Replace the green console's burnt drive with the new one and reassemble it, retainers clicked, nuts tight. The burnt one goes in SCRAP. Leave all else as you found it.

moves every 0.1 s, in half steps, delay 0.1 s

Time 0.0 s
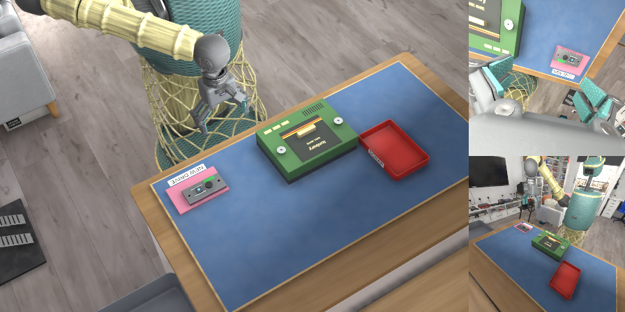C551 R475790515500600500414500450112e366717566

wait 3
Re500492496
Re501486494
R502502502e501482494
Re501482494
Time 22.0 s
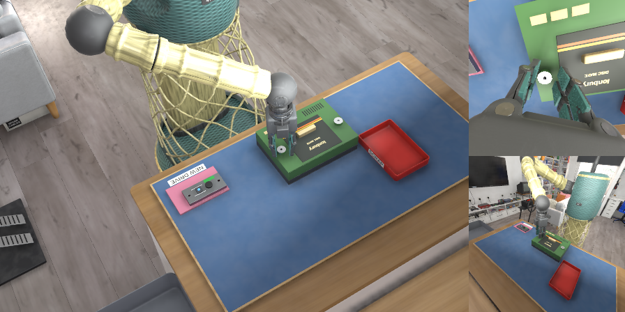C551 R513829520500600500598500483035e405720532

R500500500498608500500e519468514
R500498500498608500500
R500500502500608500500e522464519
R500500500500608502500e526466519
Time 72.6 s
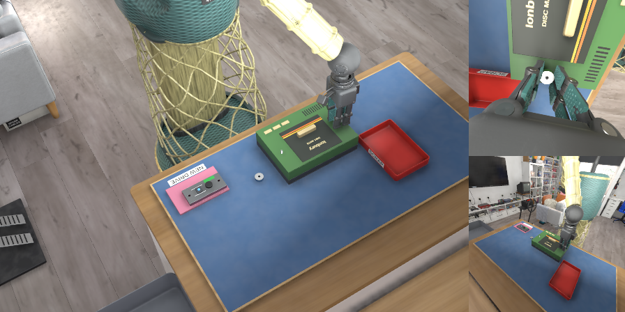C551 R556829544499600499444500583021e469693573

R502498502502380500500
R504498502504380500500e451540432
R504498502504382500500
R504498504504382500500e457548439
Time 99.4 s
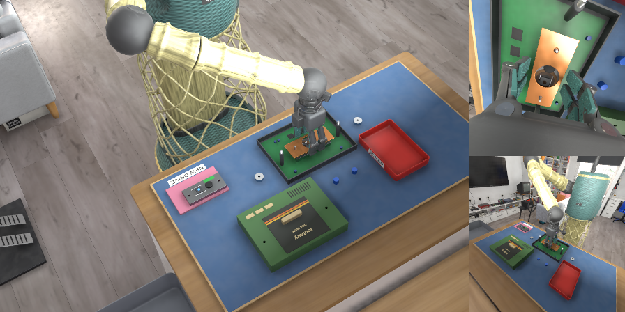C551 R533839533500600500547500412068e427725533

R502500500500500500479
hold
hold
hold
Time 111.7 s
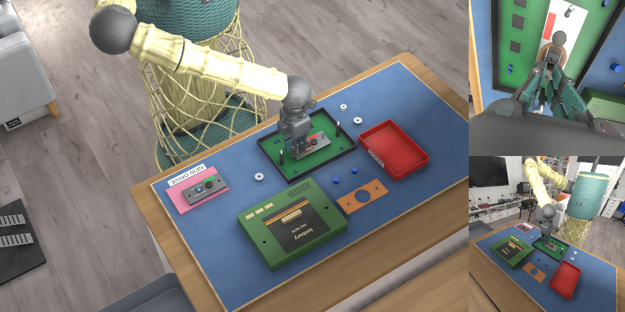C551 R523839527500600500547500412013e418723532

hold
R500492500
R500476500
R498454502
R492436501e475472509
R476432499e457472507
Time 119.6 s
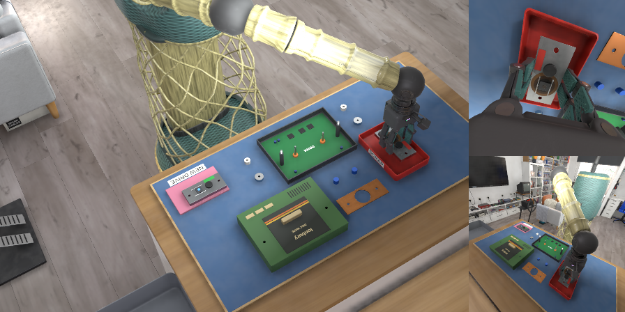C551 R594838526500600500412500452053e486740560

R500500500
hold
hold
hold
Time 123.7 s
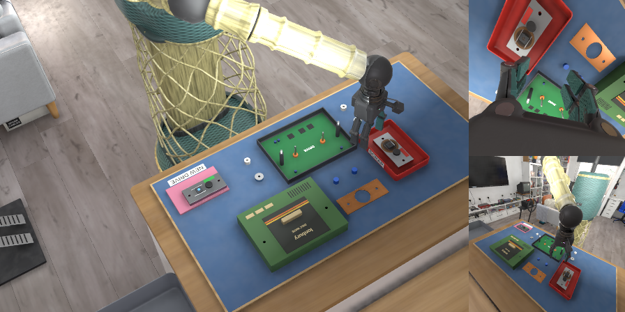C551 R566822522500600500441500419070e455717547

R389502481502468500500e401478465
R391500482500468502500e401482471
R393500482500468502500e402486473
R393500482502468502500e400488477
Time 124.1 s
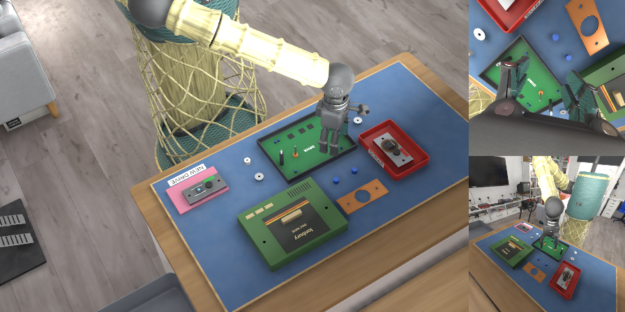C551 R543822517501600499463500407070e433713540

R391500482502468502500e400492481
R391502482502468500500e397496484
R393500482500468500500e397498486
R393500482500468502500e398500490
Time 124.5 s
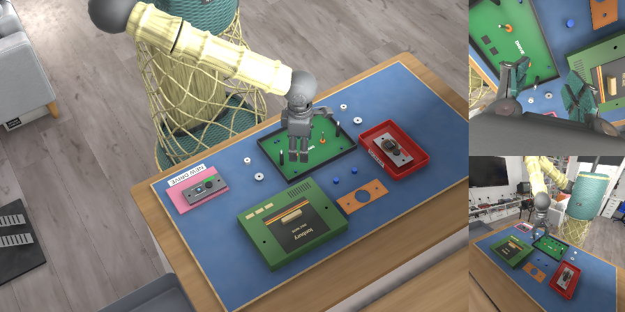C551 R520822513501600500487500401070e411711536

R393500484500468502500e398504494
R395498482502468502500e396506498
R393498482502468500500e397510500
R393500482500470500500e397514504
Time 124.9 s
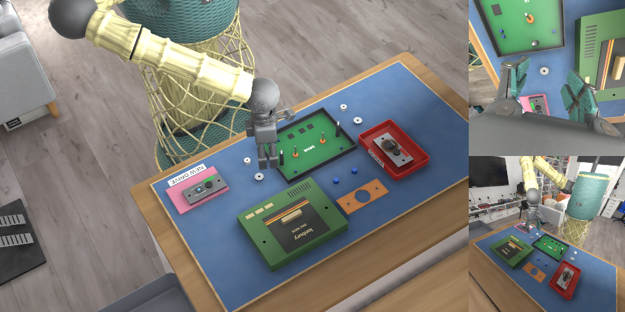C551 R496822509500600500511500401070e388713535

R395500484500470502500e398516509
R395504484500468502500e400520513
R395510482500468502500e402524515
R403528483502472502500
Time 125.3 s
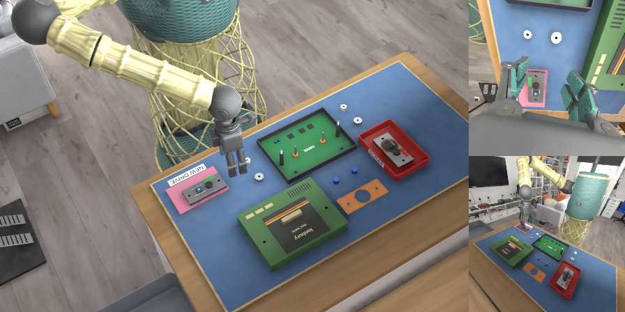C551 R473823504501600500534499406070e365717538

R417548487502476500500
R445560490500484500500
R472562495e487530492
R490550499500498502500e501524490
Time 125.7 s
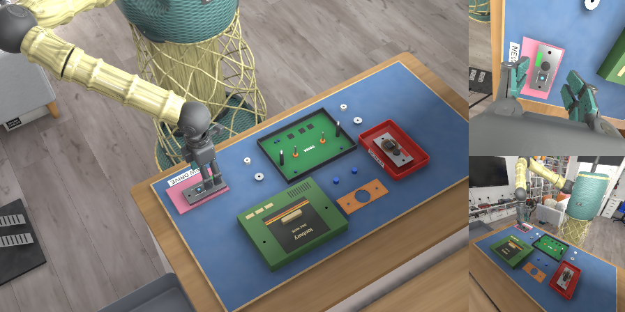C551 R457833501501600500548500413070e355724538

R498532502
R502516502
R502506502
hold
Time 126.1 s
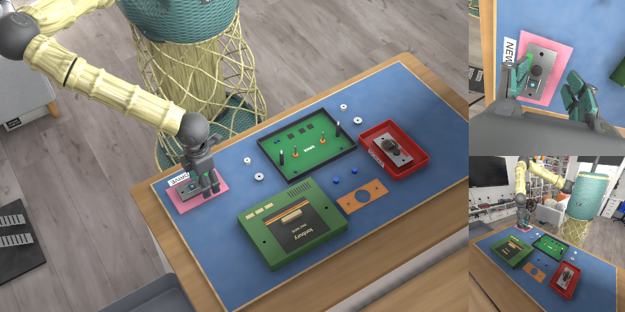C551 R456840501500600500549500413070e356726537

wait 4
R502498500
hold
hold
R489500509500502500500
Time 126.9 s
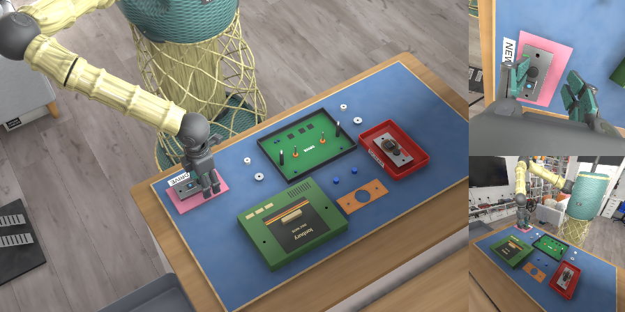C551 R457840501500600500549500413070e356726537

R474500515500504500500
R470498517500504500500
R472498513500504500500
R481500510
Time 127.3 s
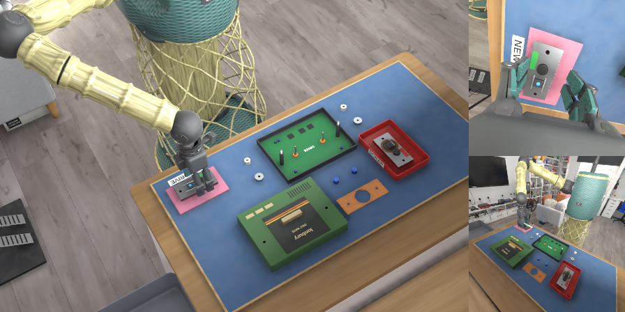C551 R451840504500600500546500411070e350726539

R489500505
R496500504
hold
hold
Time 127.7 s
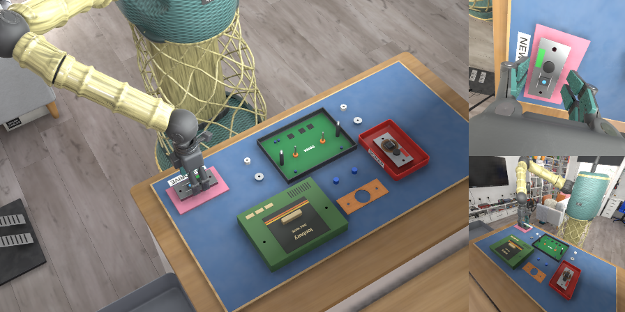C551 R449840505500600500546500411070e349726540

hold
R498502502
R498506502
R498508502e496510498
R498510502
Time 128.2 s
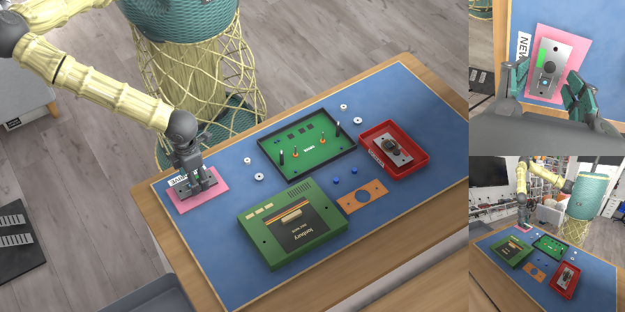C551 R449841505500600500546500411070e348727540

R500510502
R502510502
R502510500
R500510500
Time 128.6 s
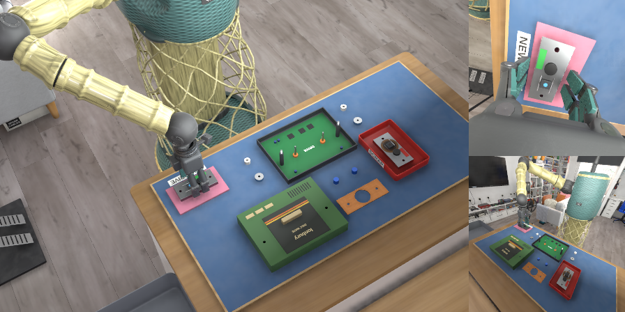C551 R449844505500600500546500411070e349728539

hold
R500502502
hold
hold
R502500500500502500475
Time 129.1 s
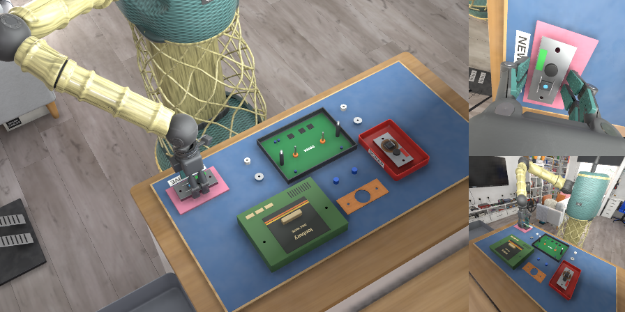C551 R448845505500600500546500411070e349728539

hold
hold
hold
R500496500
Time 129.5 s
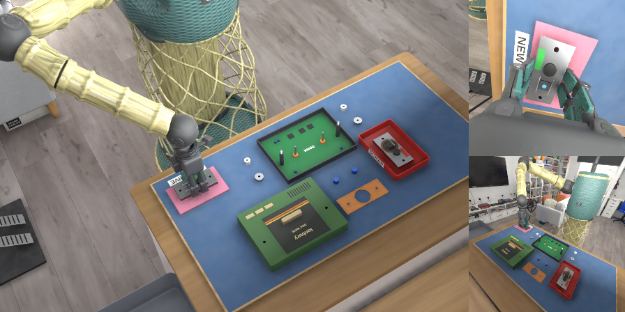C551 R448845505500600501545500411053e349728539

R500482500
R502462502
R509434505e490478513
R519414508e494470515
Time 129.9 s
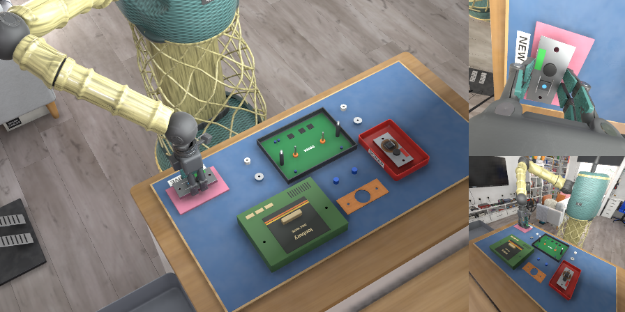C551 R449840505500600500545500411053e347725541

R545418515e519464506
R572434522500498502500e551460494
R591458529e576464485
R601480532e587472480
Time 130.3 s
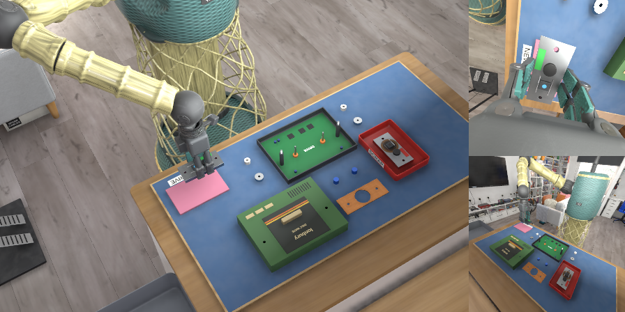C551 R460824509500600500546500411053e357717540

R601492532e591478480
R601496532e593482482
R603498532e594488485
R603500534e594490487
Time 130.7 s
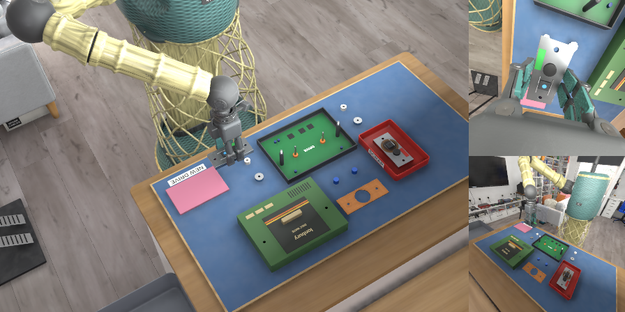C551 R482822516499600500546501411053e378713537

R601500534500498498500e594492491
R601500534e595492495
R601500532e595498497
R603498532e595502499
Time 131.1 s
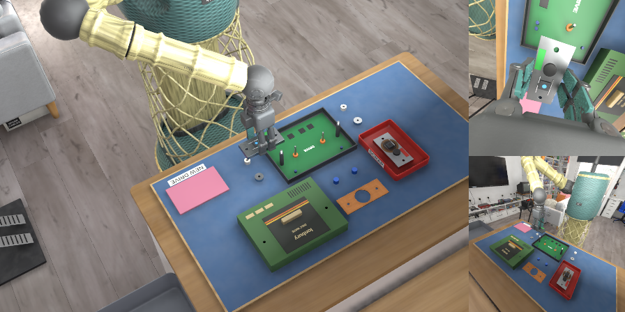C551 R504822523499600501547501412053e399712535

R601504532e597508501
R599508531e594510505
R585522528e584516504
R568530520e570520502
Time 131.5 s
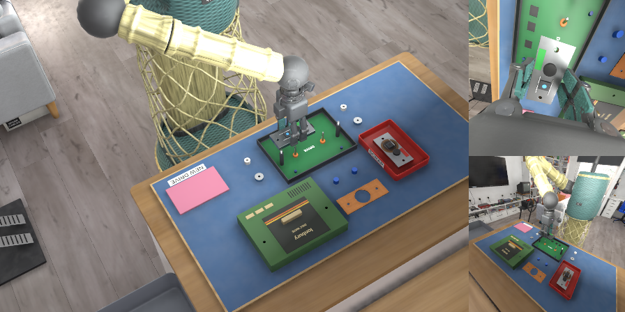C551 R526824530499600501547501412053e420714536

R539534512e544520499
R514530504e520516498
R502522500e506512497
R498512500e502510496
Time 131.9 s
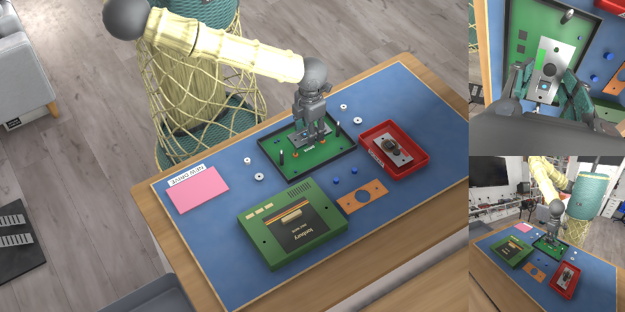C551 R533831533500600501547501412053e427718536

R500506500
R500504500
hold
hold
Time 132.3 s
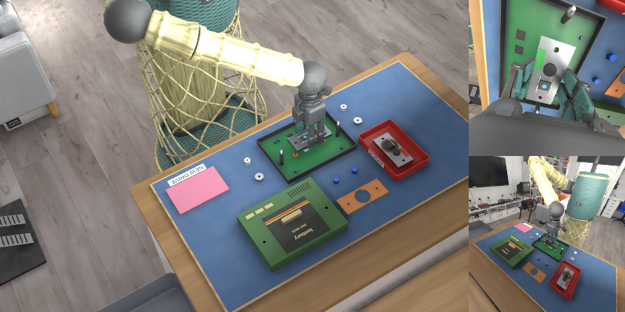C551 R533833533500600501547500412053e427719536

hold
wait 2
R500500500498498500500
R498502500
R498506502500498500500
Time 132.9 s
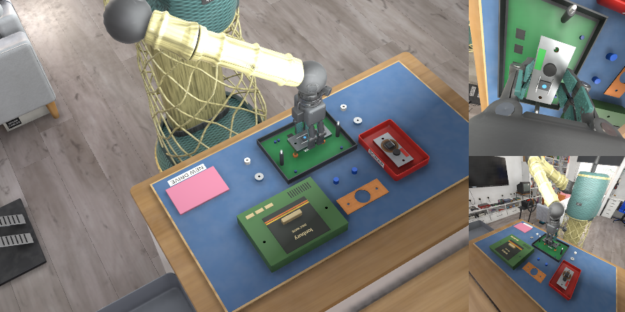C551 R533833533500600500548500412053e427719536

R500508500
R500510500
R500510500
R500514500
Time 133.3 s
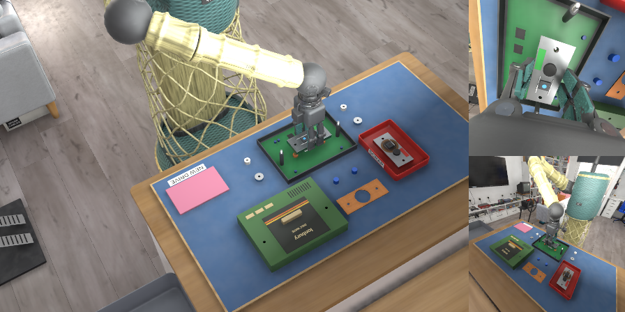C551 R533835533500600500548500412053e427720535

R500512500
R500510500
R500510500
R500512500
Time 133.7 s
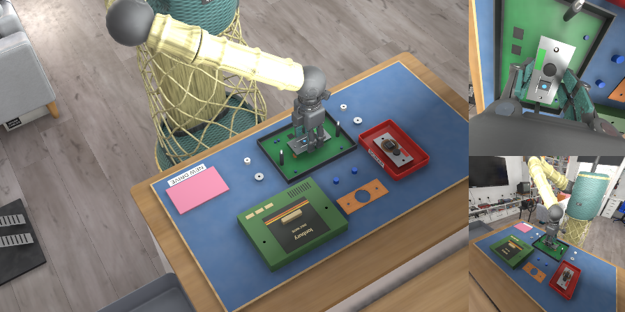C551 R533838533500600500548500412053e428721535

R500512500
R500510500
R500510500
R500510500
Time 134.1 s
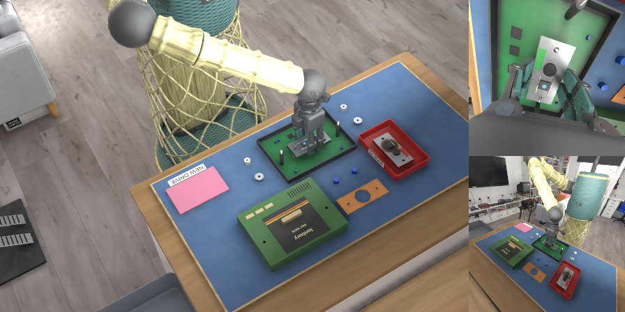C551 R533840533500600500548500412053e429722535

R500510500
R500510500
R500510500e500510496
R500510500
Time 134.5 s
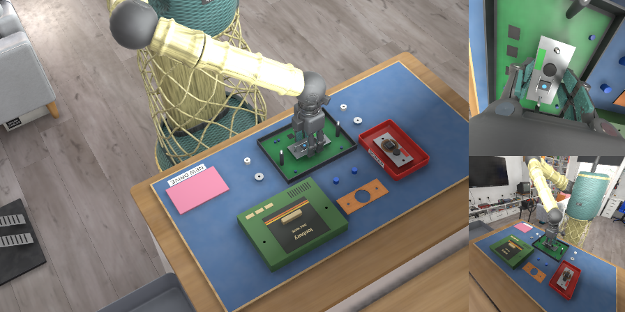C551 R533843533500600500548500412053e430723534

hold
R500504500
hold
hold
R500500500
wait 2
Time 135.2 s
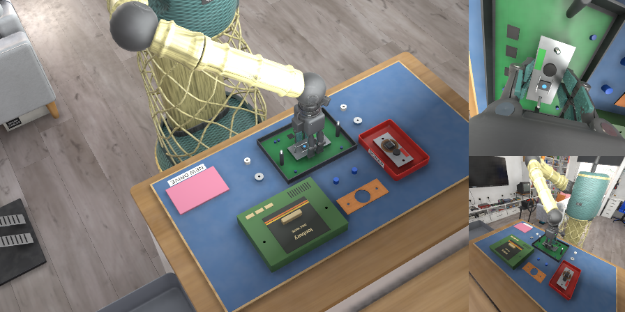C551 R533843533500600500548500412053e429724534

hold
R500498500500500500500
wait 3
R500500500500500500511
hold
hold
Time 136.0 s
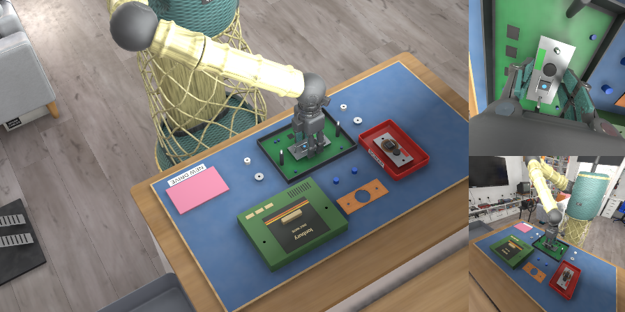C551 R533843532500600500548500412065e429724534

hold
R500498502
R500486502
R500468500
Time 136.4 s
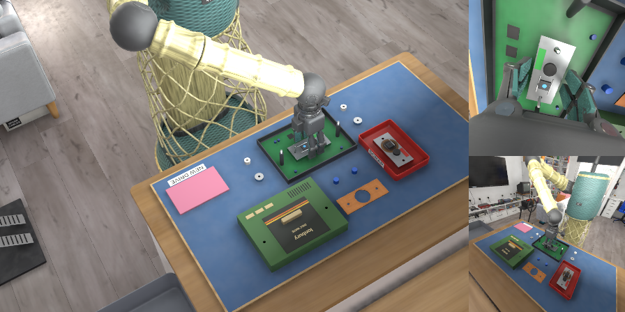C551 R533842533500600500548500412065e429723534

R500442500
R498422500e479462512
R476424497e459464507
R450442494e439468503
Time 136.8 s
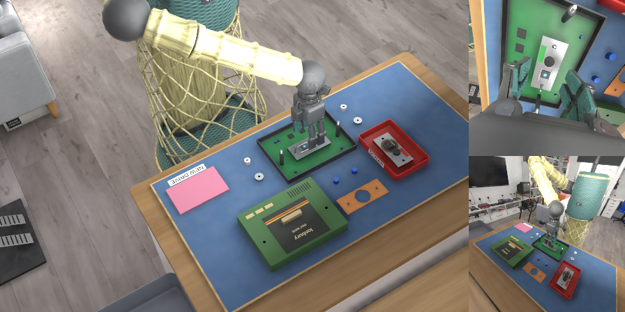C551 R531828532500600500548500412065e423716536

R423462489e422474499
R405478485e408482498
R397492484500500502500e402490497
R395502484e403496499
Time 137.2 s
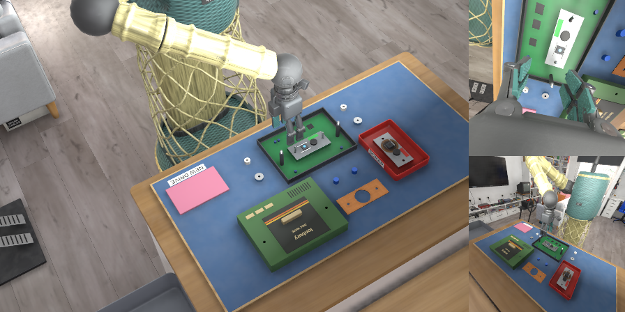C551 R512822529500600500548500412065e404711536

R399512484e407502500
R403528487e413510500
R421548489500502500500e436520497
R441564491e463528492
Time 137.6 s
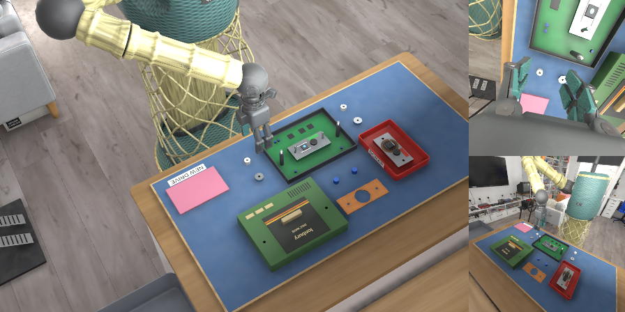C551 R491828526501600500547499412065e386713535

R468566494e489526489
R488560499e508526487
R498544502e511520489
R500526502
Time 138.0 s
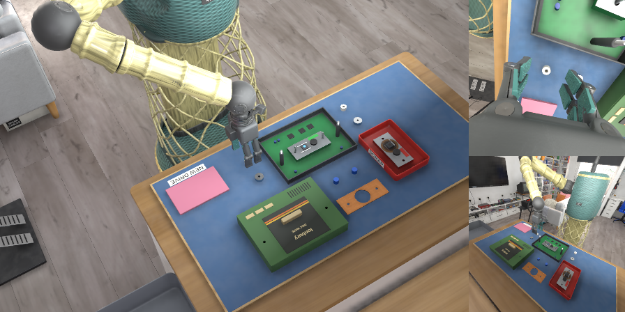C551 R487841525500600500547500412065e385719533

R500512502
hold
R502500500
R502500500
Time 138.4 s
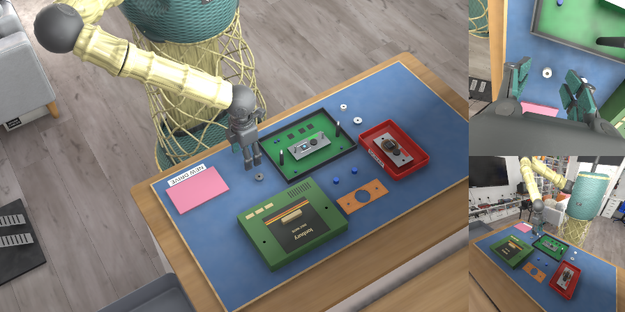C551 R487843525500600500547500412065e386719533

hold
hold
R500500500500500500467
R500504500
R502508502
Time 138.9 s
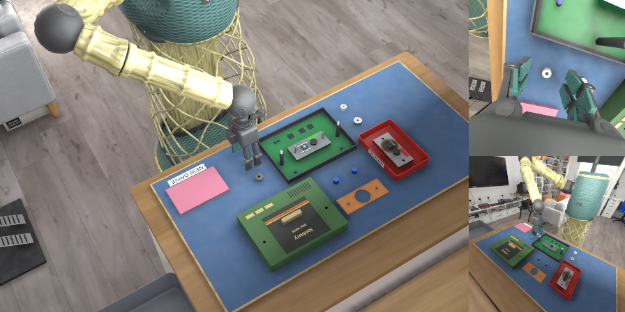C551 R487843525500600500547500412057e386720532

R502510502
R502510500
R500510500
R500508502
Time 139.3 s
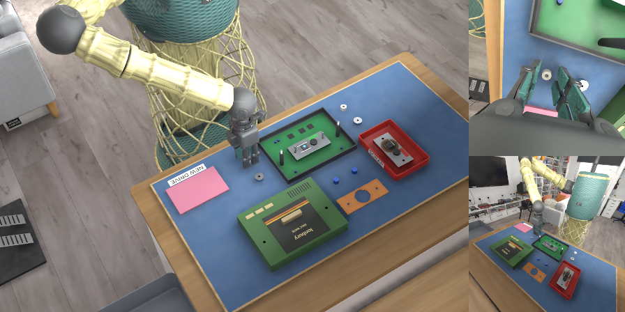C551 R487845525500600500547500412032e387721532

hold
hold
R500500500500500500476
hold
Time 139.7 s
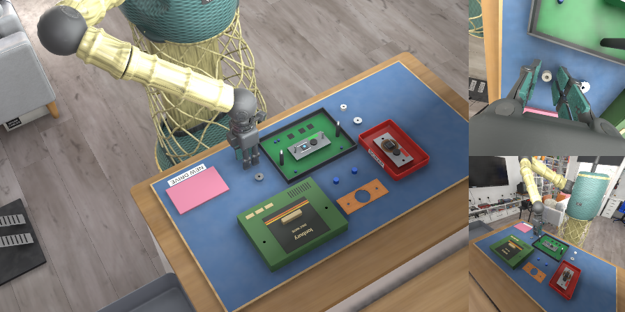C551 R487846525500600500547500412032e388721532

hold
hold
hold
R502488500
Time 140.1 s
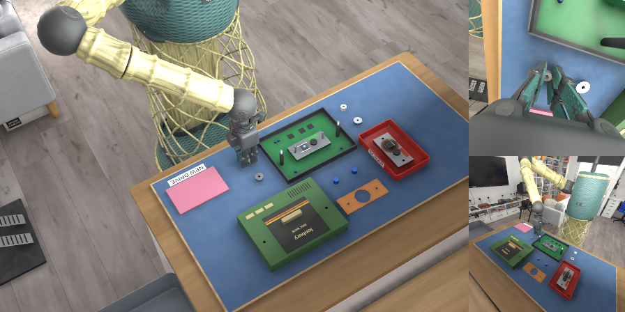C551 R487846525500600500547500412013e388721532

R502472500
R502446500e483480510
R506422503e478472516
R522416502e496466516
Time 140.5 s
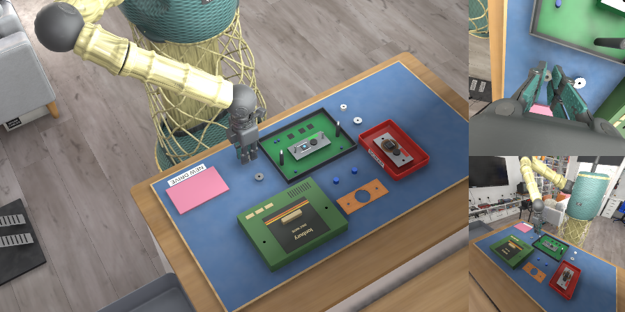C551 R487838525500600500547500412013e384716534

R544424501e523468513
R570444502e552478506
R588468504e577492499
R598488505
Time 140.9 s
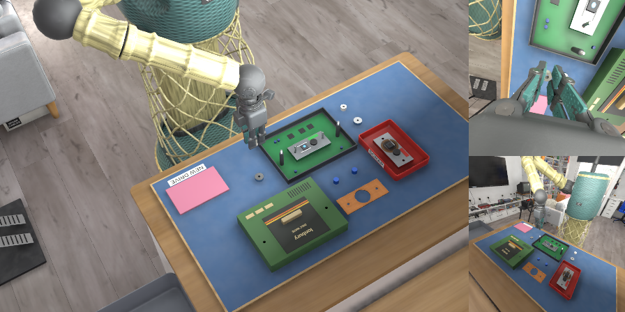C551 R499823526500600500547500412013e394711536

R600502505
R588516506
R568528504e569524494
R542532501e543526493
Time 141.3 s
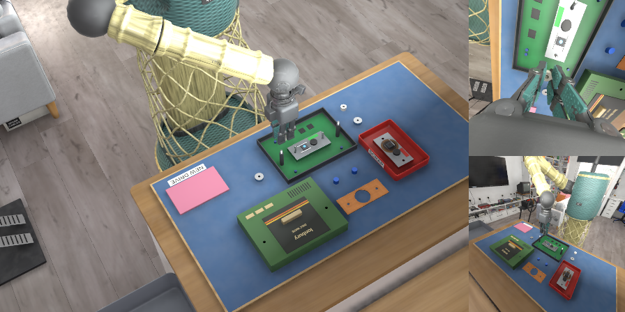C551 R518825527499600500547500412013e413714535

R520530500e523520495
R506522501
R500514502
R498508500
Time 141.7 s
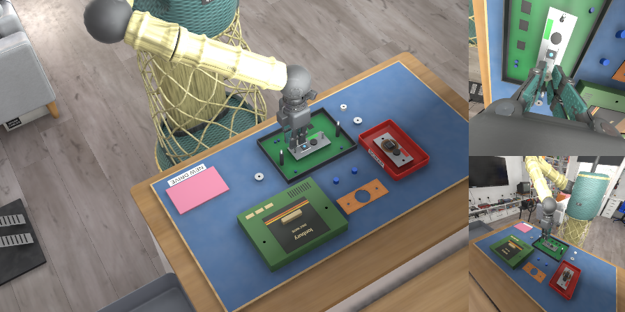C551 R523830527500600500547500412013e416717535

R500504500
R500502500
hold
hold
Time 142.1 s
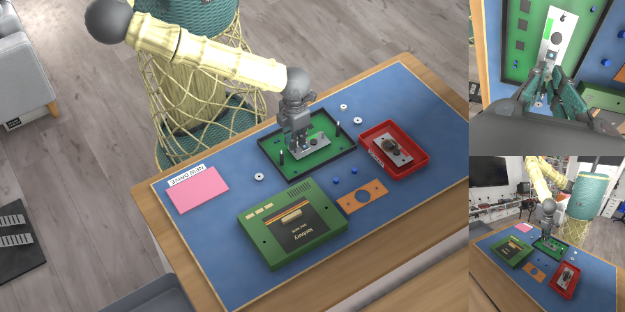C551 R523831527500600500547500412013e416717534

hold
hold
hold
R500500500
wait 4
R500502502
R500506502
R502510502
R502512500
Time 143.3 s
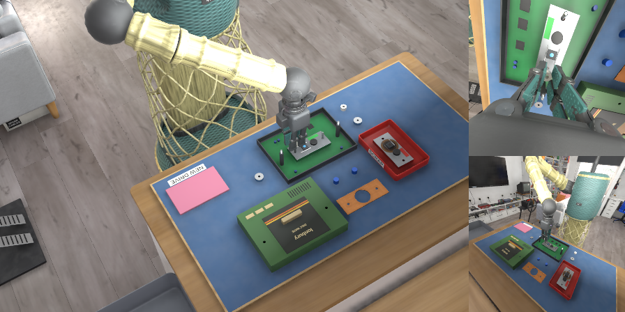C551 R522832527500600500547500412013e417717534

R500512500
R498510500
R498510500
R500512500
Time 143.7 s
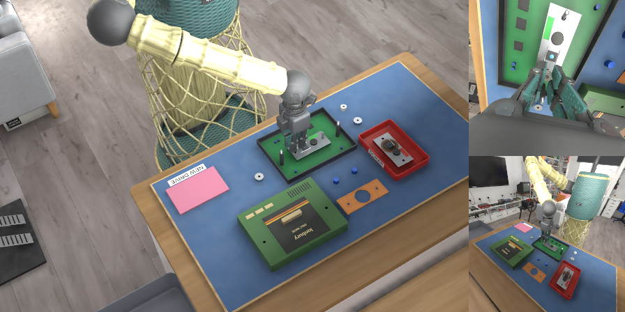C551 R523835527500600500547500412013e417718534

R500514500
R500512500
R500510500
R500510500
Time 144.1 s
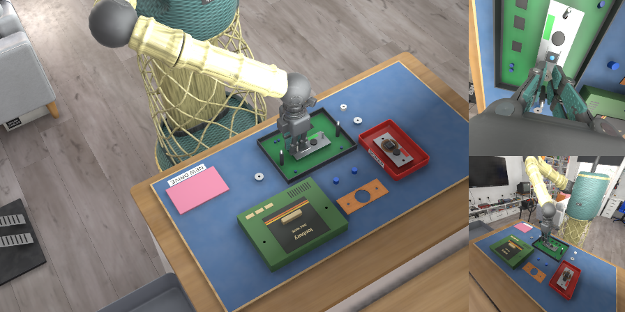C551 R523837527500600500547500412013e419720534

R500512500e500510496
R500510500e500510496
Re500504498
hold
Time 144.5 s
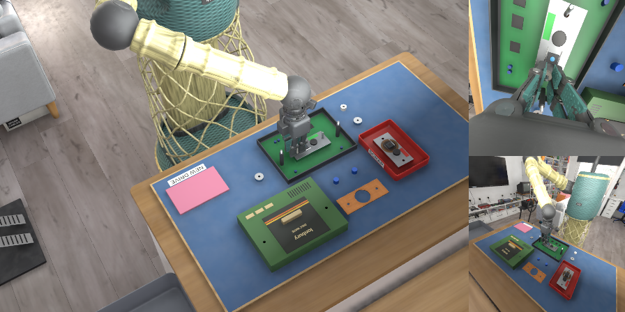C551 R523839527500600500547500412013e419721533

hold
R500502500500500500519
hold
hold
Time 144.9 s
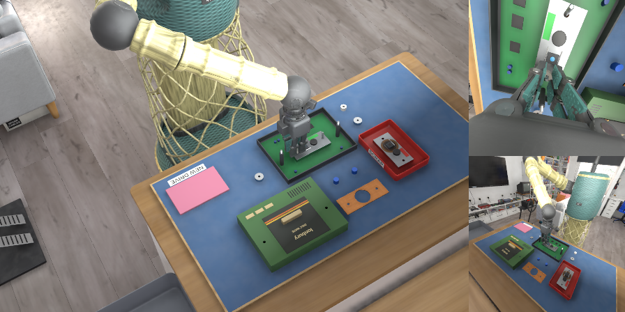C551 R523840527500600500547500412029e419721533

hold
R500498502
R500484502
R500466500
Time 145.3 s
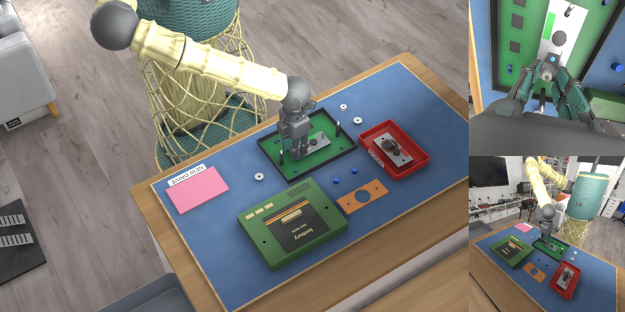C551 R522839527500600500547500412032e418720533

R502446502
R507432509e489472511
R525438527e509474513
R547456550e538476516
